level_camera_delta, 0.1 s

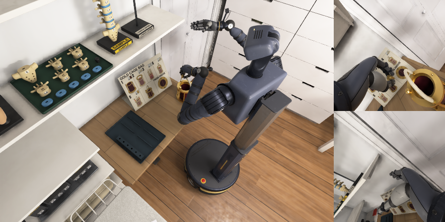R 215 718 1199, -82 4 -57, -56 9 82, 96, tips 15 -12 123, 21 106 124, 4 106 125, -13 107 122, -28 104 102. L 127 966 990, -33 93 16, 45 31 -84, 11, tips 16 -33 124, 24 -56 125, 6 -63 126, -10 -43 56, -22 -42 51. Base. Camera 2058, 0 82 57, 100 0 0

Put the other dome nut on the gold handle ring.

R500500500t500500500 L547501532493500494489t500491497i499502499m500508497r500500500l500500500 B500500500
